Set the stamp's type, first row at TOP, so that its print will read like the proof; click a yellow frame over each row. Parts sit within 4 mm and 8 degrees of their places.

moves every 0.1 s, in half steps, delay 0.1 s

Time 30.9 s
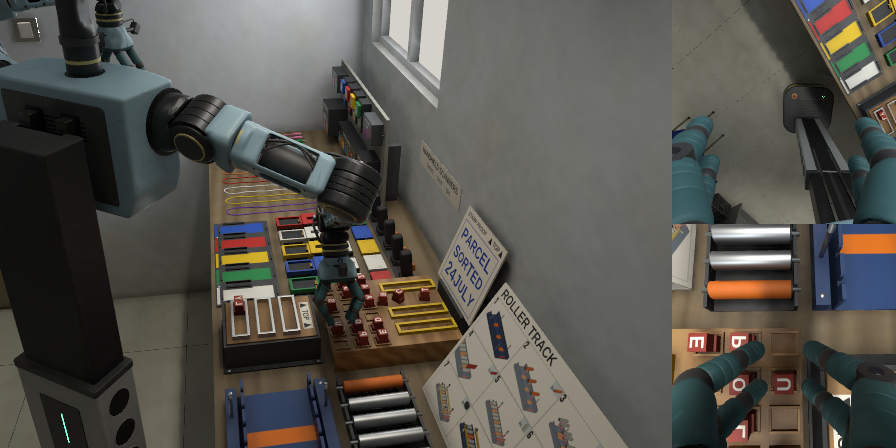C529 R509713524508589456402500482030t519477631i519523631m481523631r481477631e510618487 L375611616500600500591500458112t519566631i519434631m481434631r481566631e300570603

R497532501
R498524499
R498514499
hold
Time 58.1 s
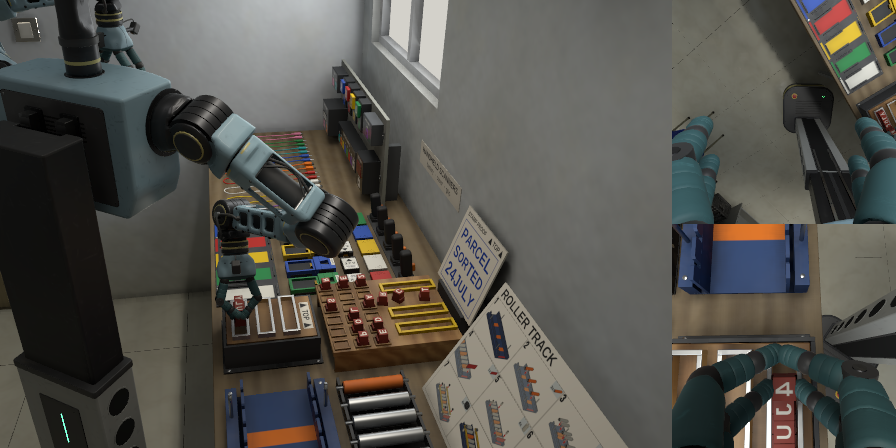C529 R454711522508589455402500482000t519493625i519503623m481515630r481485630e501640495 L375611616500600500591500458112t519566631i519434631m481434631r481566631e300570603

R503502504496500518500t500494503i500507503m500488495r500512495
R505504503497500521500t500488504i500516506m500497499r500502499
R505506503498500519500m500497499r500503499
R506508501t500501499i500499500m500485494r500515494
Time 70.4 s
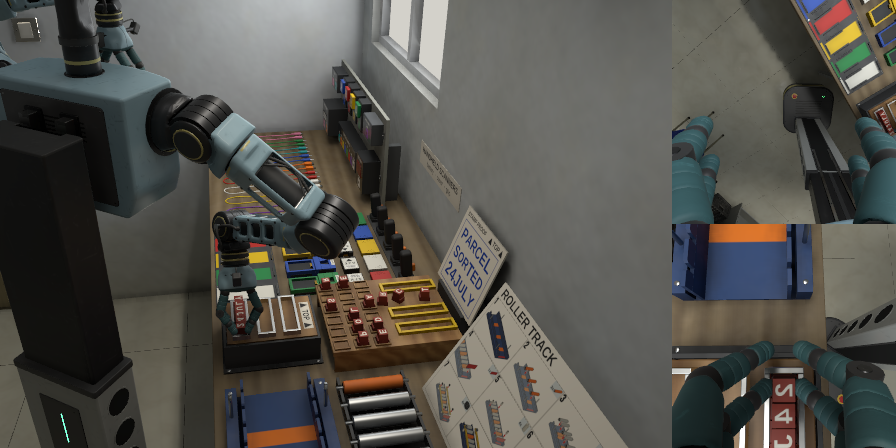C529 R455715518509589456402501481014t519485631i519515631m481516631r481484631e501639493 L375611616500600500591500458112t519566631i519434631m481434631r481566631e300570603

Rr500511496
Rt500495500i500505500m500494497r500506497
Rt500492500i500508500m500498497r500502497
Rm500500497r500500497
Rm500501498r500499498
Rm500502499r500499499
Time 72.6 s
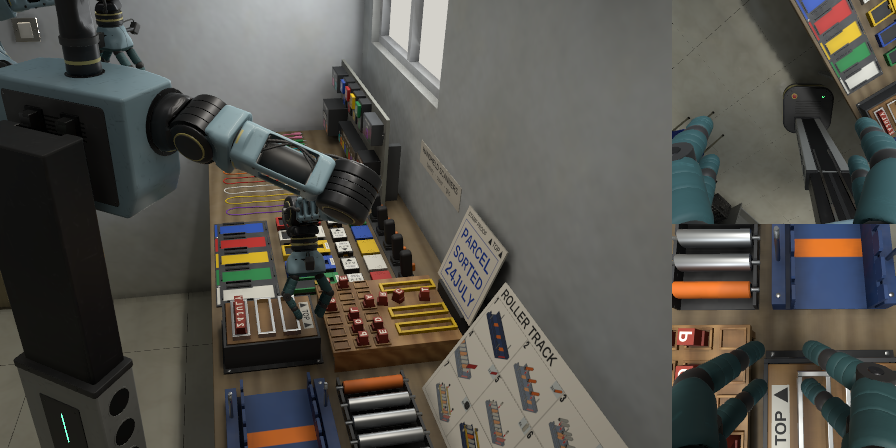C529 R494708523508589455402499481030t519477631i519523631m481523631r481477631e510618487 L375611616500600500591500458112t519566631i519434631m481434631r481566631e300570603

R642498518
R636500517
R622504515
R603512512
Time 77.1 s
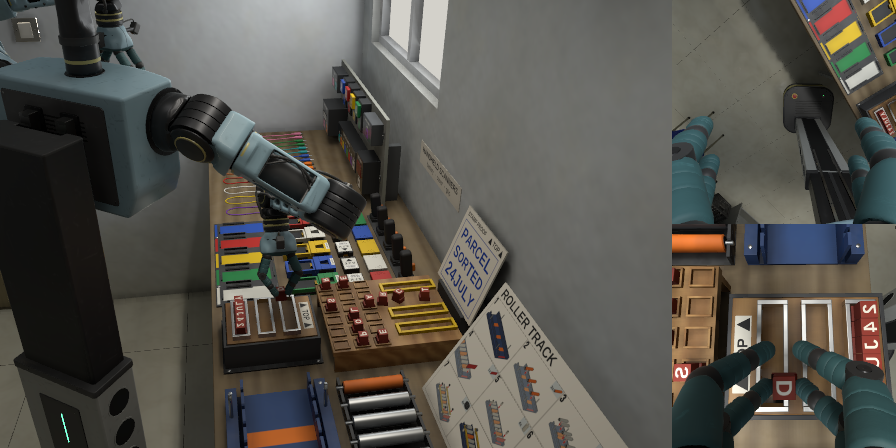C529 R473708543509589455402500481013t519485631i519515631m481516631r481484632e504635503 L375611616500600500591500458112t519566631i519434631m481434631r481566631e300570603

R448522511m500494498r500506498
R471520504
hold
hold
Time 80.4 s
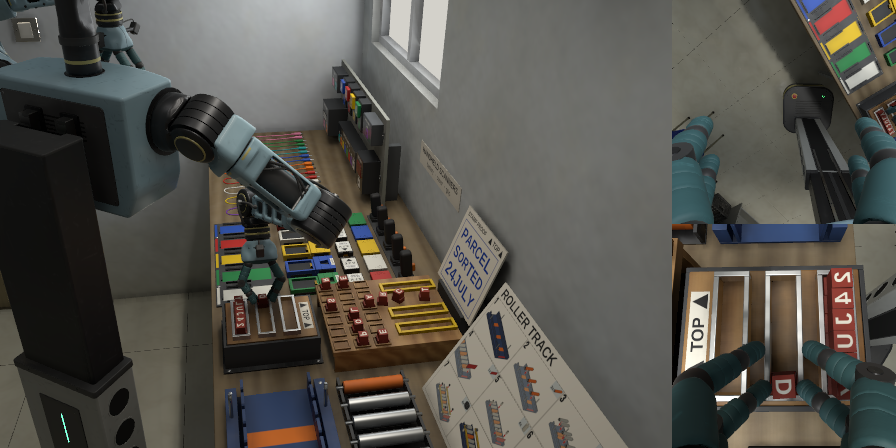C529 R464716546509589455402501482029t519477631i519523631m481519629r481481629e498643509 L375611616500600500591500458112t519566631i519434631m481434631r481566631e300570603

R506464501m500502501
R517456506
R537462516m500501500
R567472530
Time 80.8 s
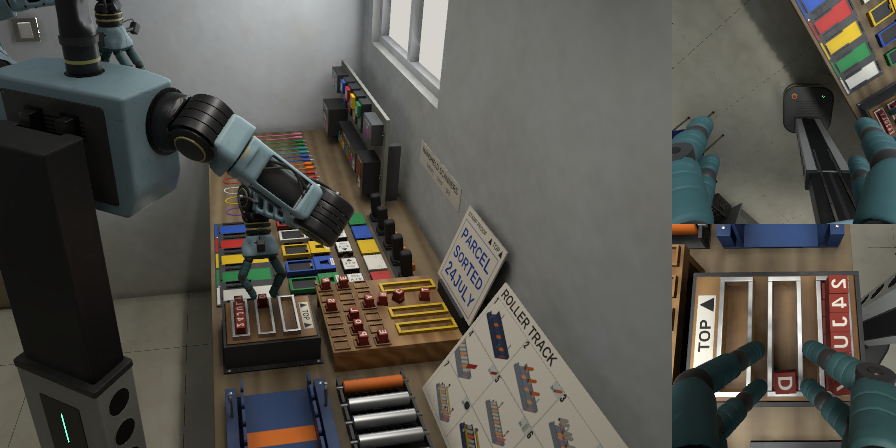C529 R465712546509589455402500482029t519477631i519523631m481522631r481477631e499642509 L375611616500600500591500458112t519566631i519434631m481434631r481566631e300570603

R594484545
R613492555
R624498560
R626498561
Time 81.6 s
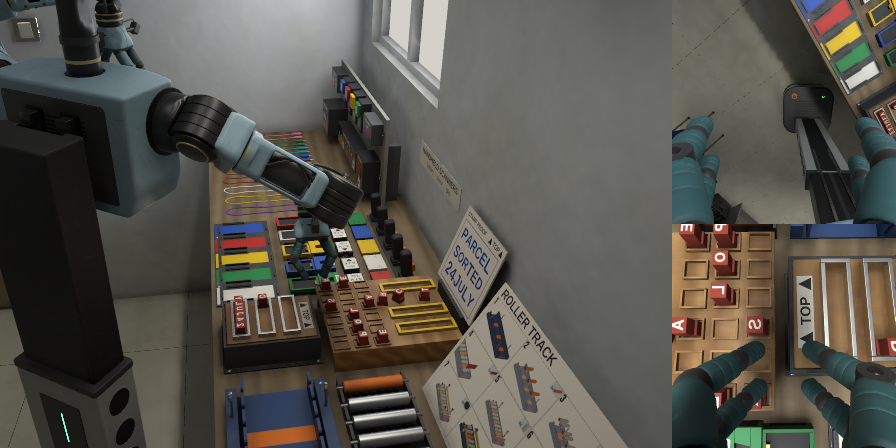C529 R496708561508589454402499482029t519477631i519523631m481523631r481477631e503635515 L375611616500600500591500458112t519566631i519434631m481434631r481566631e300570603

R581514539
R557520525
R533522514
hold
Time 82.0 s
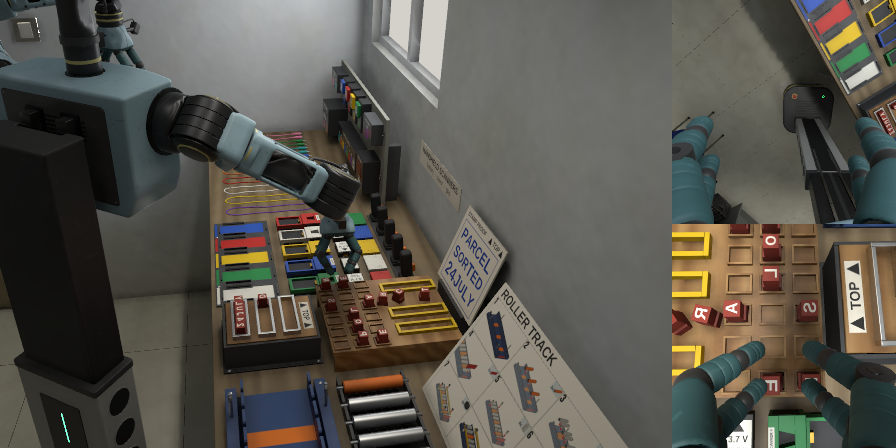C529 R510710568508589454402499482029t519477631i519523631m481523631r481477631e502635521 L375611616500600500591500458112t519566631i519434631m481434631r481566631e300570603

hold
R501504498
hold
hold
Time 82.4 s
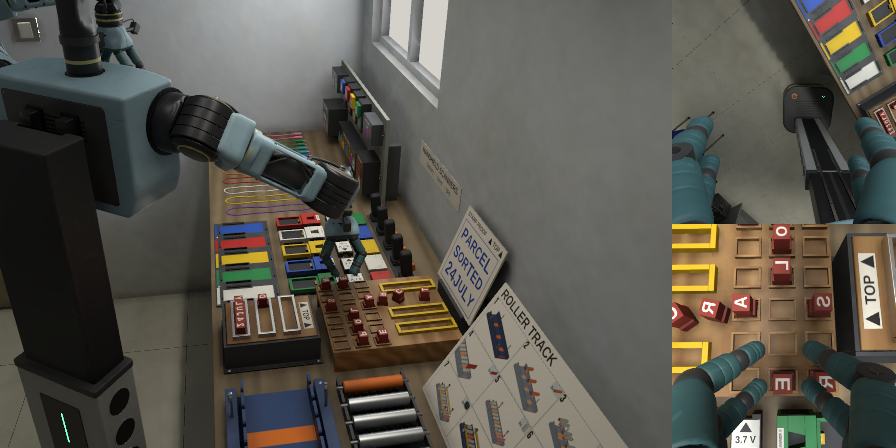C529 R512712569509589455402500482029t519477631i519523631m481523631r481477631e502635523 L375611616500600500591500458112t519566631i519434631m481434631r481566631e300570603

hold
R500510500
R500520500502502501500
R500530500
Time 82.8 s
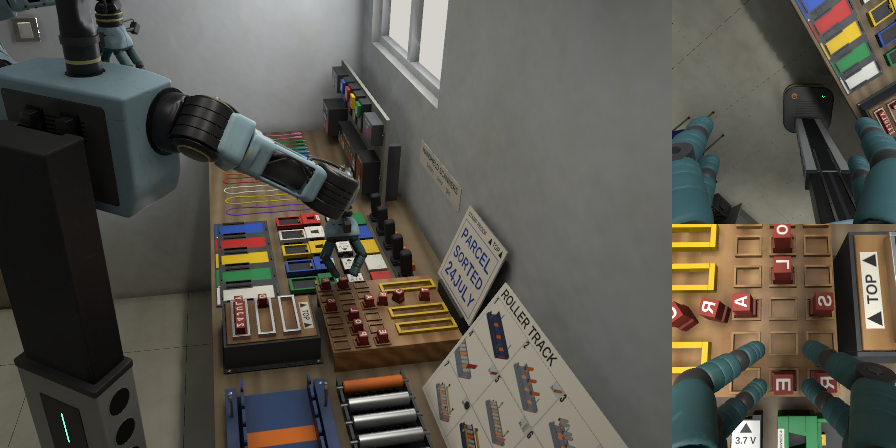C529 R512713569509589455402500482029t519477631i519523631m481523631r481477631e501635523 L375611616500600500591500458112t519566631i519434631m481434631r481566631e300570603

R501532498
R501524498
hold
hold
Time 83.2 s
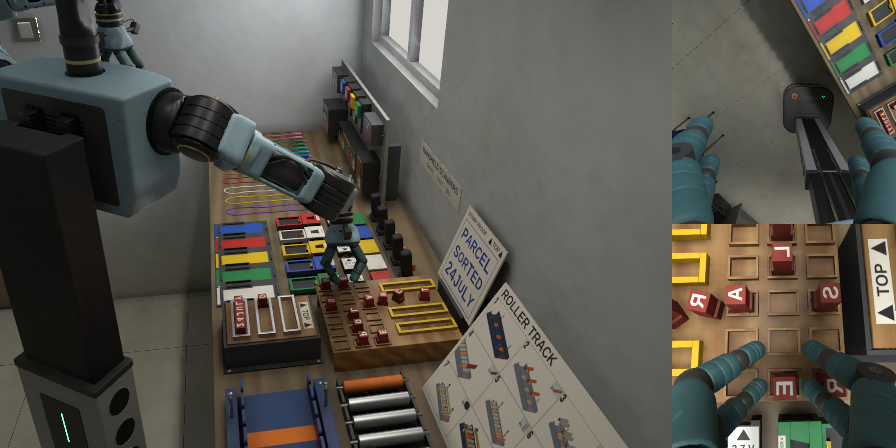C529 R512718569508589455402500482029t519477631i519523631m481523631r481477631e500637524 L375611616500600500591500458112t519566631i519434631m481434631r481566631e300570603

hold
hold
Rt500504500i500495500m500496500r500505500
hold
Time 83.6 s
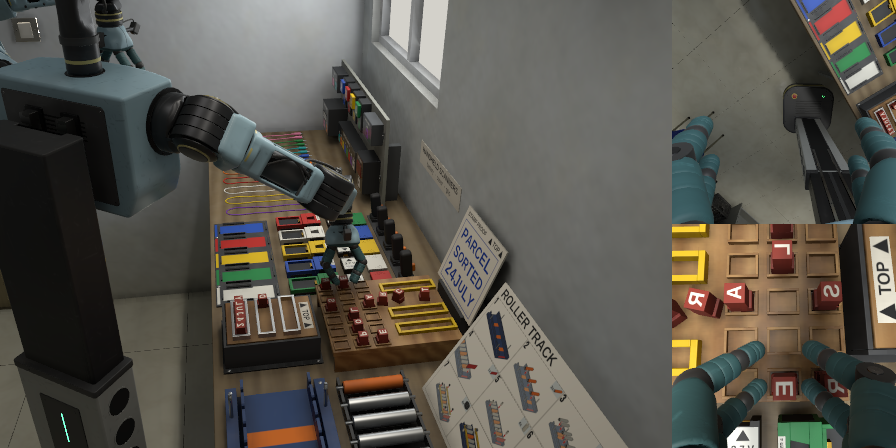C529 R512718569508589455402500482029t519477631i519523631m481523631r481477631e500637524 L375611616500600500591500458112t519566631i519434631m481434631r481566631e300570603

Rt500504500i500495500m500496500r500505500
Rt500504500i500495500m500496500r500505500
Rt500504500m500496500
Rt500503499i500494498m500495499r500506498
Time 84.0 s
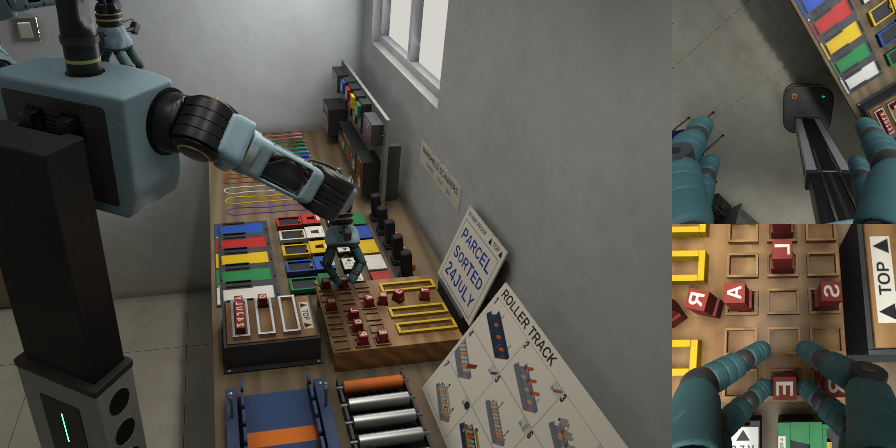C529 R512718569508589455402500482018t519482631i519517631m481518631r481483631e500637524 L375611616500600500591500458112t519566631i519434631m481434631r481566631e300570603

Rt500511496i500482492m500482493r500518492
Rt500517492i500472485m500472486r500529485
R499496497i500477487
R499484497t500493503i500512505m500499501r500499501
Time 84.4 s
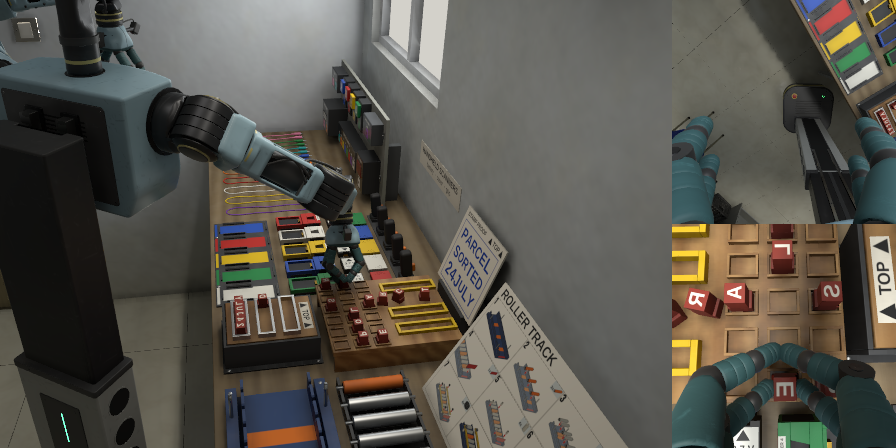C529 R512718569508589455402500482000t519492628i519503626m481516630r481486630e500637524 L375611616500600500591500458112t519566631i519434631m481434631r481566631e300570603

R499466497
R495446496
R490434493m500497500
R472442480
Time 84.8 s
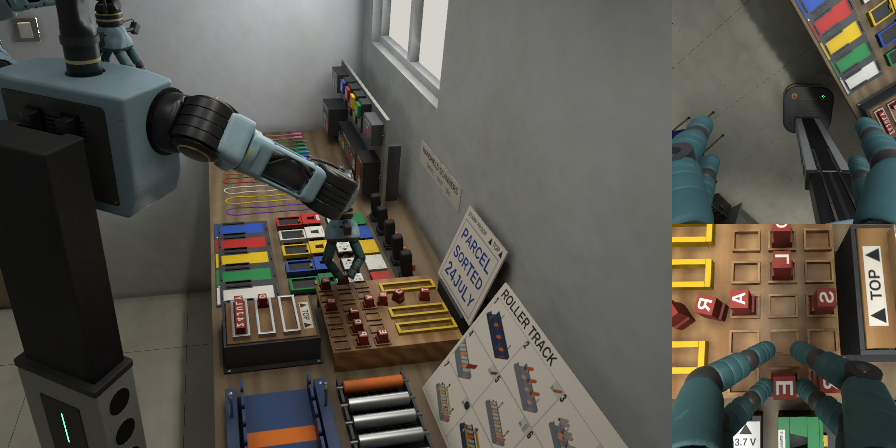C529 R512713569508589456402500482012t519485631i519514631m481517632r481483632e501636523 L375611616500600500591500458112t519566631i519434631m481434631r481566631e300570603

R448458466m500496499
R420476446r500503499
R399488433
R386494423
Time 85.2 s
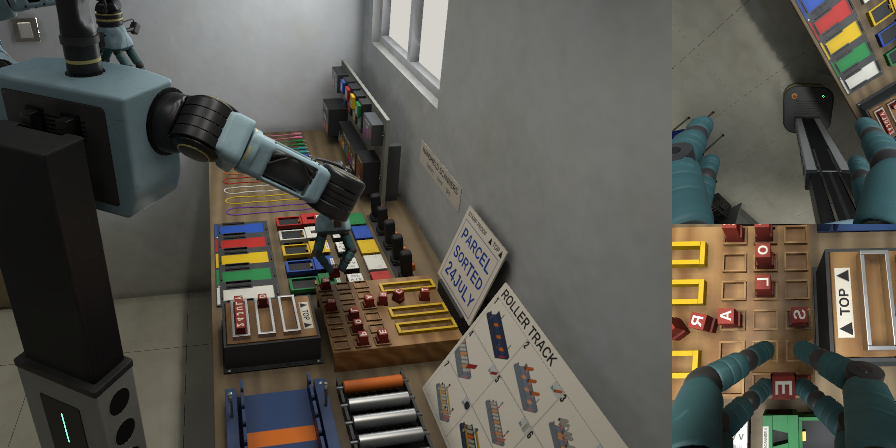C529 R504707564509589456402501482014t519485631i519515631m481516632r481483632e504633517 L375611616500600500591500458112t519566631i519434631m481434631r481566631e300570603

R379498419m500496498r500504499
R377500418497500501500
R376500420m500496498r500505499
R380500422m500496498
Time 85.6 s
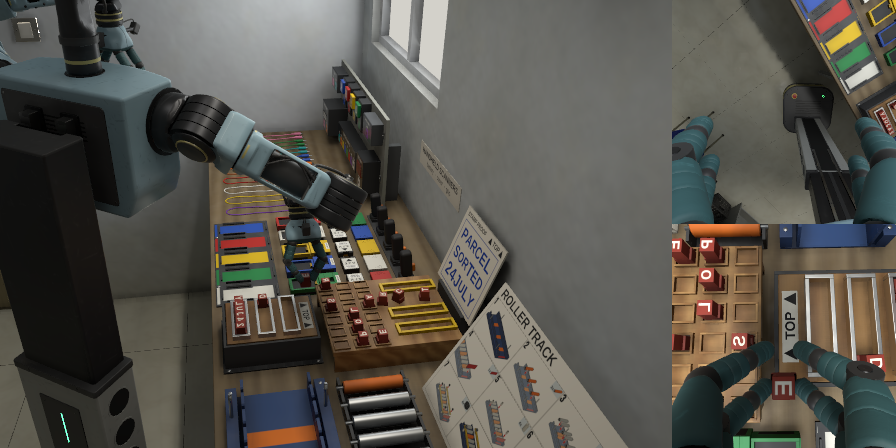C529 R487706553509589456402501482014t519485631i519515631m481516631r481483632e505634509 L375611616500600500591500458112t519566631i519434631m481434631r481566631e300570603

R387502425
R404510436m500495498r500505498
R422518449m500495499r500506498
R448526470
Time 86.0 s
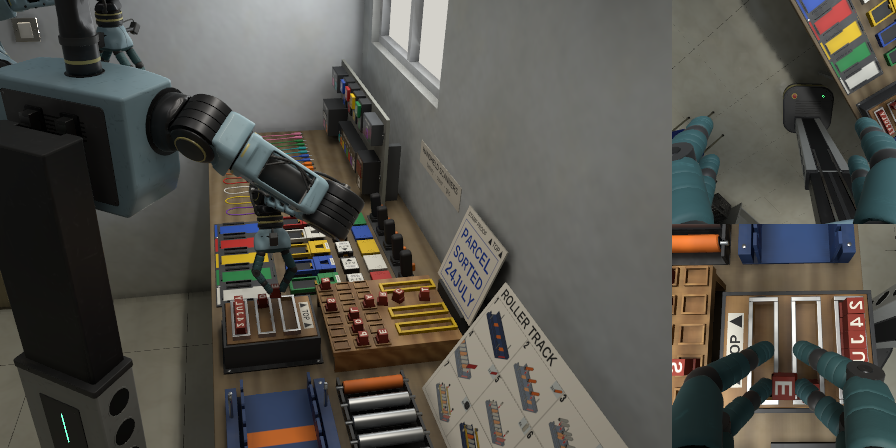C529 R470707542509589455402501482014t519485631i519515631m481516631r481483632e504636504 L375611616500600500591500458112t519566631i519434631m481434631r481566631e300570603

R469530485r500506498
R487524494m500494499
R495514497
Rr500507497
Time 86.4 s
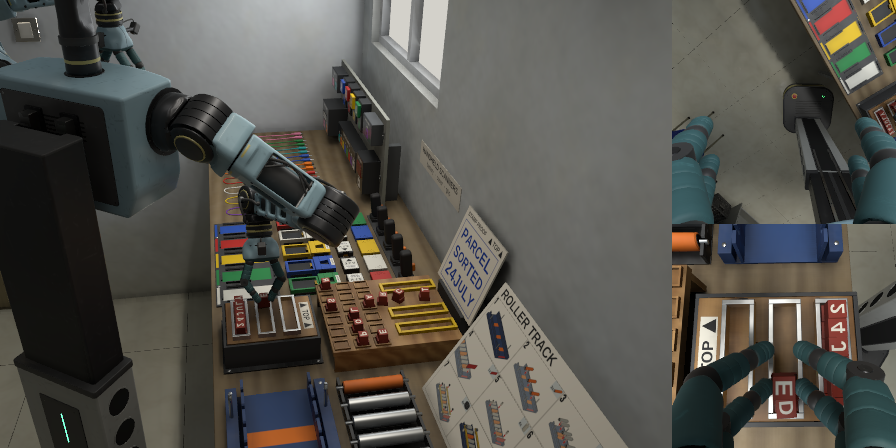C529 R465711540509589455402500482014t519485631i519515631m481516632r481484632e501639504 L375611616500600500591500458112t519566631i519434631m481434631r481566631e300570603

Rm500493498
hold
hold
Rr500507498
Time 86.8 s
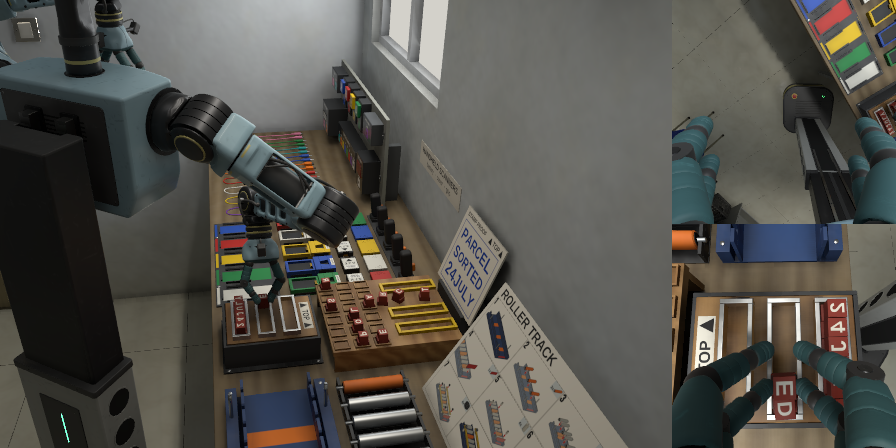C529 R465711540508589455402500482014t519485631i519515631m481516632r481484631e501640504 L375611616500600500591500458112t519566631i519434631m481434631r481566631e300570603

R500500500499500506500m500492497
R503502504498502517500
R505502504497502525500
R505504503498502523500m500492497r500508498
R506506501498502517500
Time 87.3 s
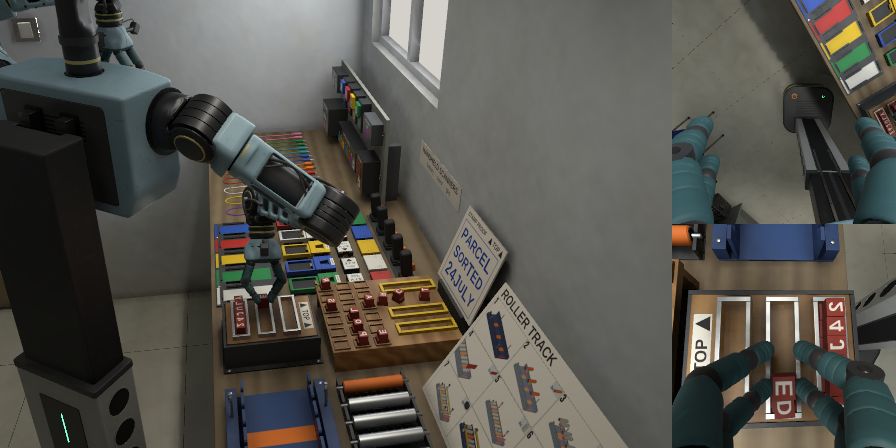C529 R465712540503589454402494483014t519485631i519515631m481516632r481484631e502639503 L375611616500600500591500458112t519566631i519434631m481434631r481566631e300570603

R506508501
R504510500499500502500m500492497r500509497
R499512497502500492500
R493512497502500486500
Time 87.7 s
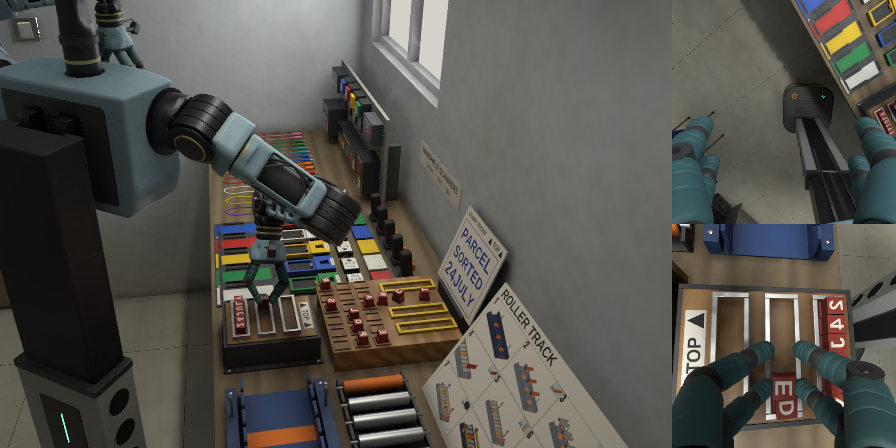C529 R466713541496588453402487483014t519485631i519515631m481516631r481484632e502638503 L375611616500600500591500458112t519566631i519434631m481434631r481566631e300570603

R493512497504500482500
R492512498504500482500r500509497
R492510498m500491496
R495506497502500492500
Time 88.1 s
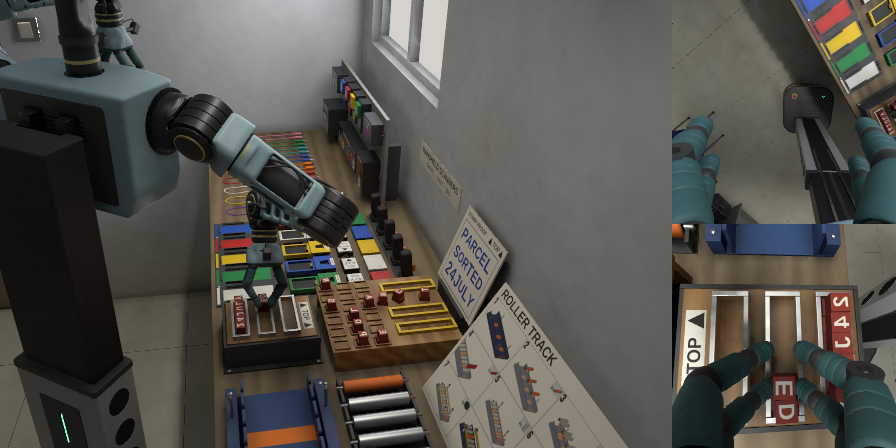C529 R466715540503589454402494483014t519485631i519515631m481516631r481484631e501640504 L375611616500600500591500458112t519566631i519434631m481434631r481566631e300570603

hold
Rr500510496
Rm500490497
hold
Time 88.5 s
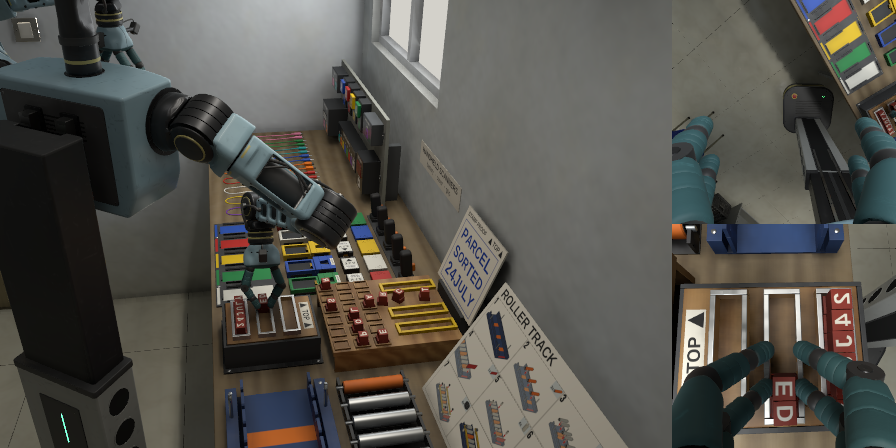C529 R465715540506589455401498483014t519485631i519515631m481516631r481484631e500641504 L375611616500600500591500458112t519566631i519434631m481434631r481566631e300570603

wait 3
R501502498
Rm500489496
hold
Rr500510497
Rm500488496
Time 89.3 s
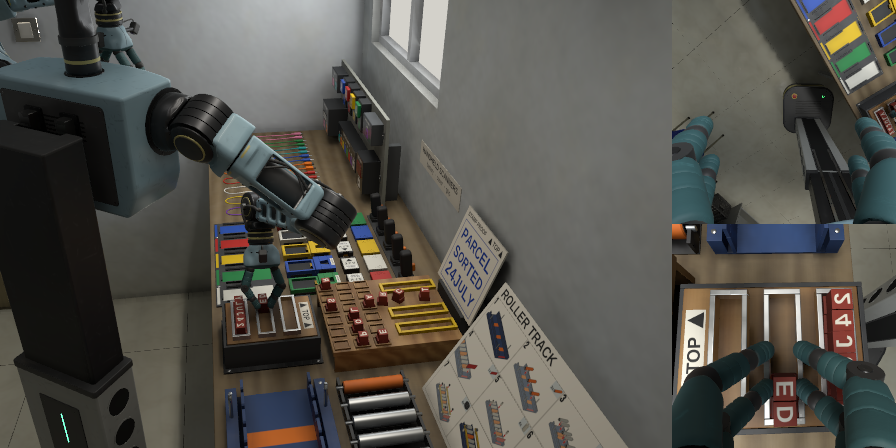C529 R465716540506589455401498483014t519485631i519515631m481516631r481485631e500641504 L375611616500600500591500458112t519566631i519434631m481434631r481566631e300570603

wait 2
Rt500492500i500508500m500496497r500501498
Rm500498497r500500498
Rm500499497r500498498
Rm500500499r500498499
R499494497m500501499r500497499
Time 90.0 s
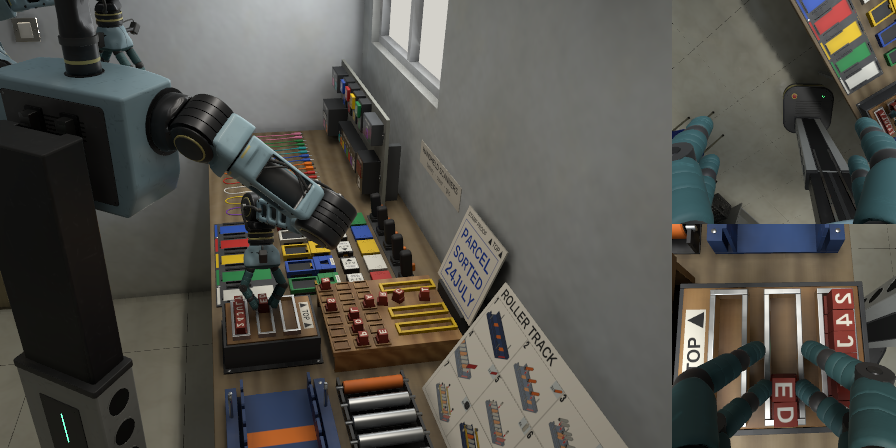C529 R465716540506589455401498483029t519477631i519522631m481517629r481483630e500641504 L375611616500600500591500458112t519566631i519434631m481434631r481566631e300570603

R499480497501500498500m500502500r500497500
R504464497500500496500m500503501r500496501
R520456501m500505502r500496502
R546460507504502497500
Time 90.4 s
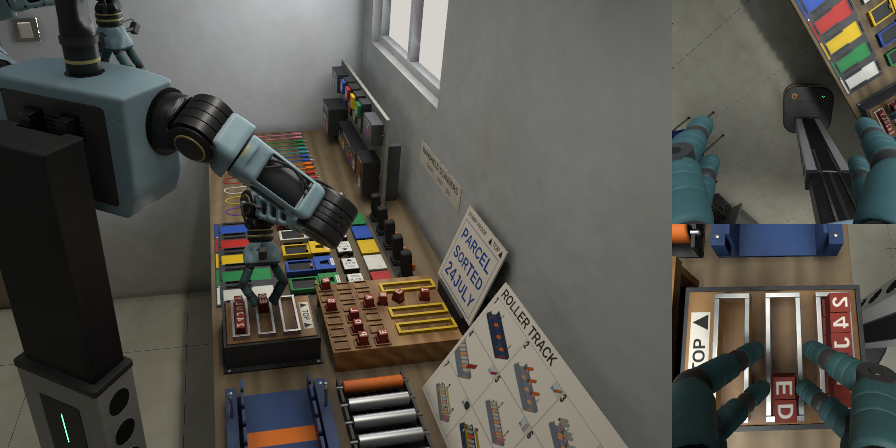C529 R465713540507589455401499483030t519477631i519523631m481519629r481479630e501640504 L375611616500600500591500458112t519566631i519434631m481434631r481566631e300570603

R583474516509502500500
R617488524515504501500
R641500530525506503500m500501500
R650504535531508504500
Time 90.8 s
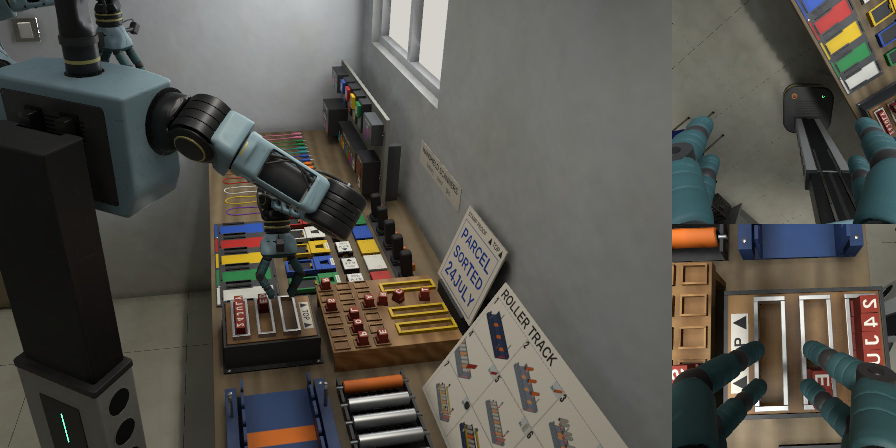C529 R478709543506591459401500484030t519477631i519523631m481522631r481477631e505635501 L375611616500600500591500458112t519566631i519434631m481434631r481566631e300570603

R655506537538508505500
R656504540540508504500
R658502541541508502500
R658500541541508502500
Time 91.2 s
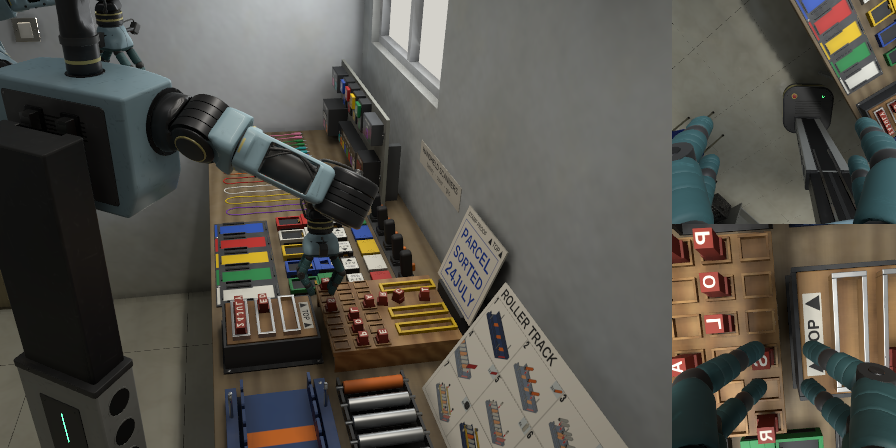C529 R501710549502597476401499489030t519477631i519523631m481523631r481477631e509625495 L375611616500600500591500458112t519566631i519434631m481434631r481566631e300570603

R658498541541508502500
R658498541542510500500
R658496541542510500500
R656496540540510499500
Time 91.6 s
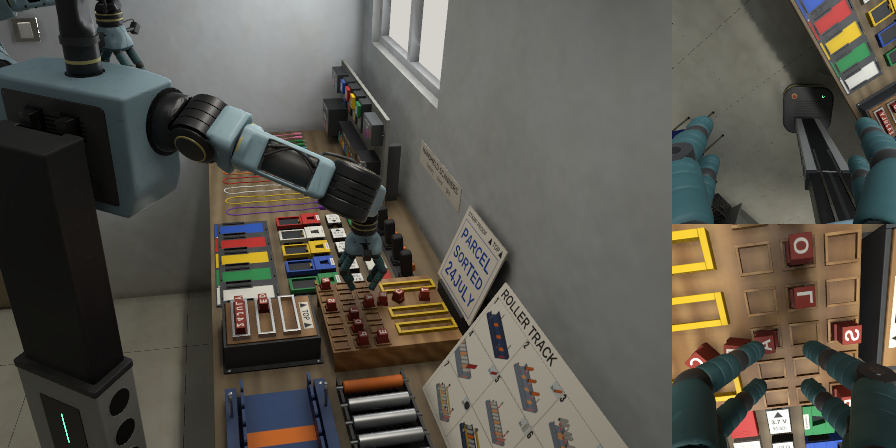C529 R525710556499600496400499493030t519477631i519523631m481523631r481477631e511620492 L375611616500600500591500458112t519566631i519434631m481434631r481566631e300570603

R654494539538508499500
R649496537534508499500
R634502531526506497500
R609510524
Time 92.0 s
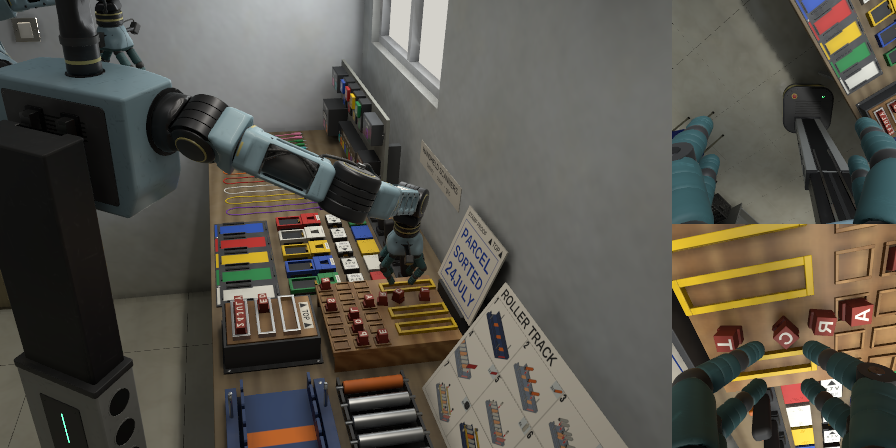C529 R548710563499599516400499497030t519477631i519523631m481523631r481477631e510622495 L375611616500600500591500458112t519566631i519434631m481434631r481566631e300570603

R574520516
R542526509
R518520504501500498500
hold
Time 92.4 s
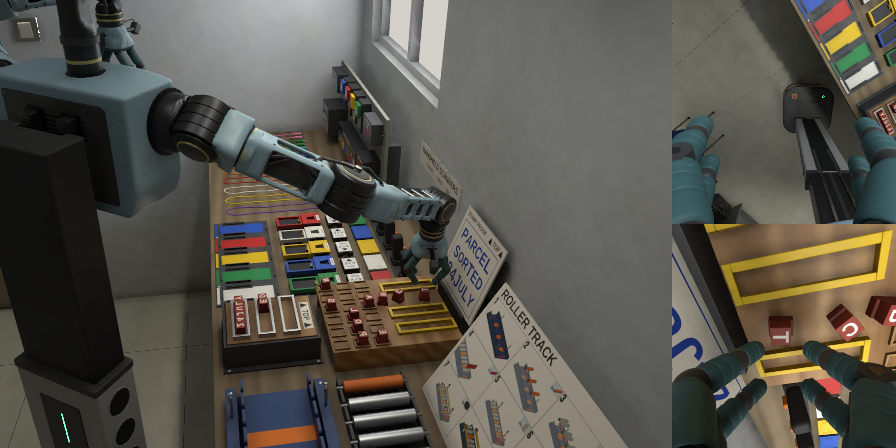C529 R561712566499598520400500498030t519477631i519523631m481523631r481477631e509628506 L375611616500600500591500458112t519566631i519434631m481434631r481566631e300570603

hold
hold
hold
hold
hold
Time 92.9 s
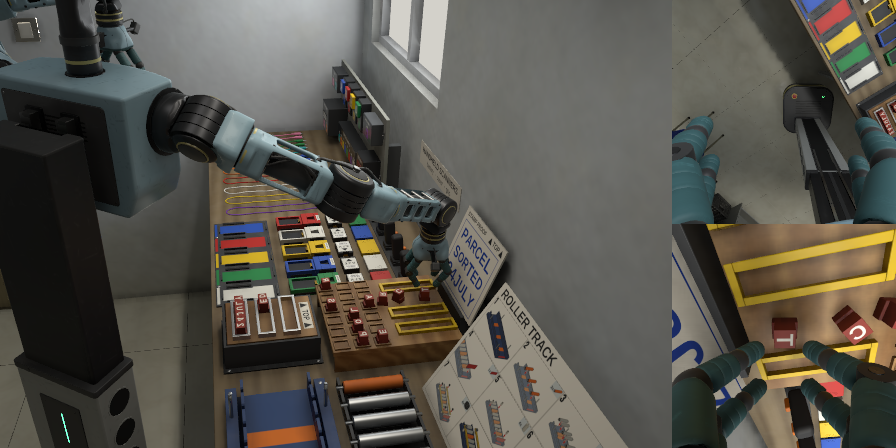C529 R561714566500598520400500498030t519477631i519523631m481523631r481477631e508629509 L375611616500600500591500458112t519566631i519434631m481434631r481566631e300570603

hold
R496498500
R494496499
hold
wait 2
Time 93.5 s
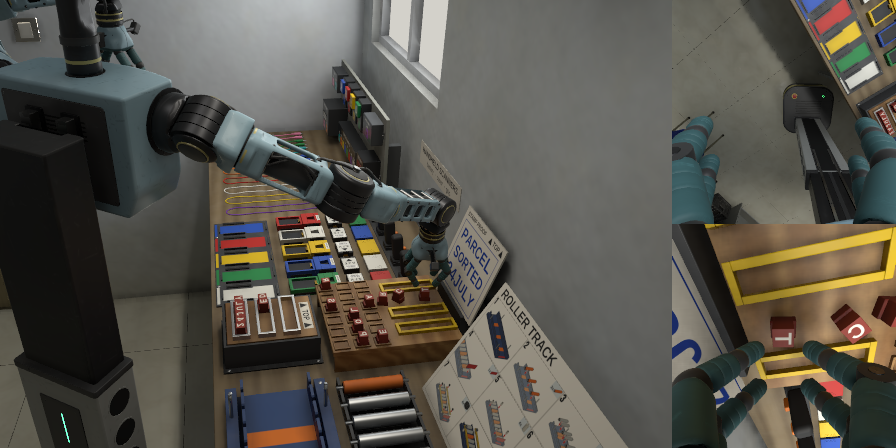C529 R561713566500598520400500498030t519477631i519523631m481523631r481477631e508629508 L375611616500600500591500458112t519566631i519434631m481434631r481566631e300570603

R498498499
hold
hold
R498506499
R498516499
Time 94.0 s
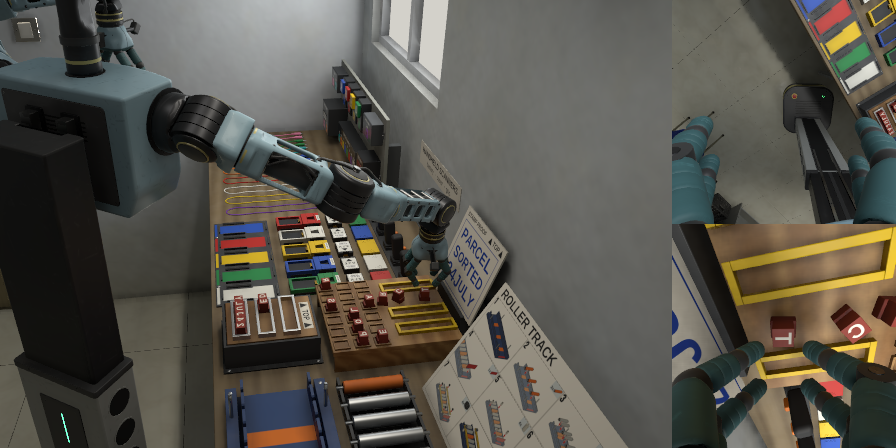C529 R561713566500598520400500498030t519477631i519523631m481523631r481477631e508629508 L375611616500600500591500458112t519566631i519434631m481434631r481566631e300570603

R498526499
R498532499
R498526499
hold
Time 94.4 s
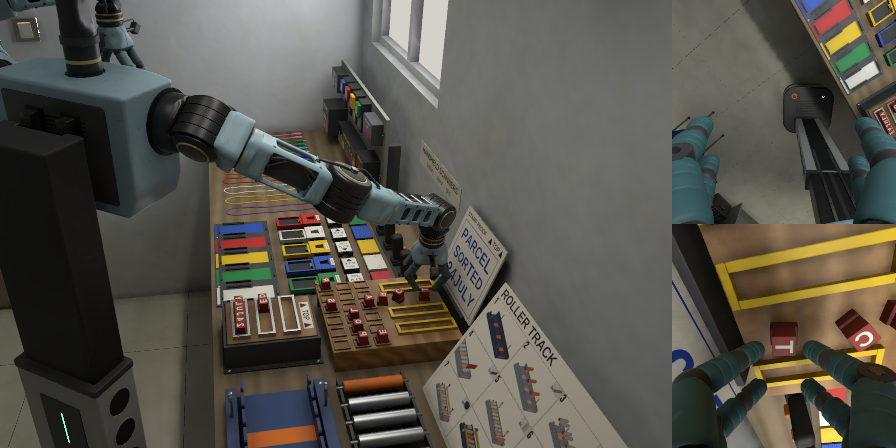C529 R561717566500598520400500498030t519477631i519523631m481523631r481477631e507630511 L375611616500600500591500458112t519566631i519434631m481434631r481566631e300570603

hold
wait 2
Rt500502500i500498500m500498500r500503500
Rt500504500i500495500m500496500r500505500
Rr500505500
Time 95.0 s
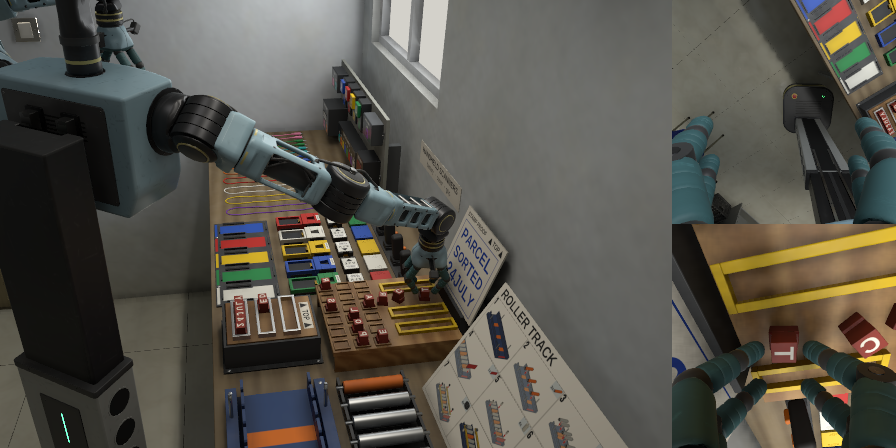C529 R561719566500598520400500498030t519477631i519523631m481522631r481477631e506631513 L375611616500600500591500458112t519566631i519434631m481434631r481566631e300570603

Rt500504500i500495500m500496500r500505500
Rt500504500i500495500m500496500r500505500
Rt500504500m500496500
Rt500505499i500491497m500492498r500509497
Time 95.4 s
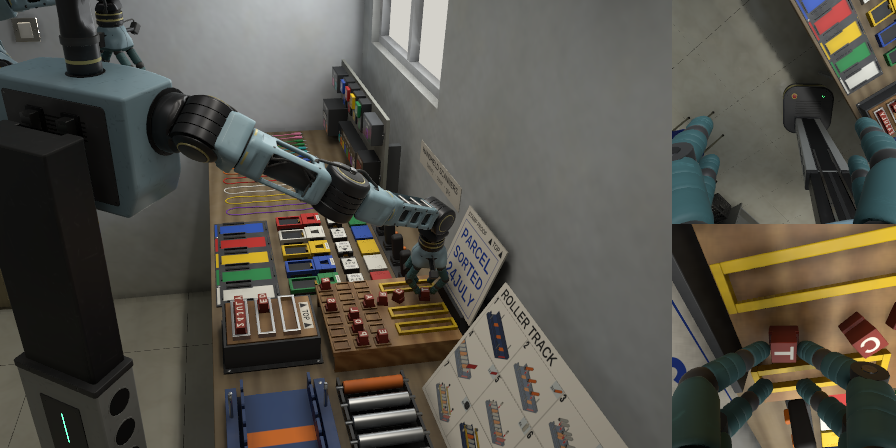C529 R561719566500598520400500498019t519482631i519517631m481518631r481483631e506631513 L375611616500600500591500458112t519566631i519434631m481434631r481566631e300570603

Rt500515493i500475488m500477489r500524488
Rt500522489i500465479m500468481r500533480
R499486497t500520490i500470483m500477486r500523486
R496468498t500517493i500472486m500483491r500516491
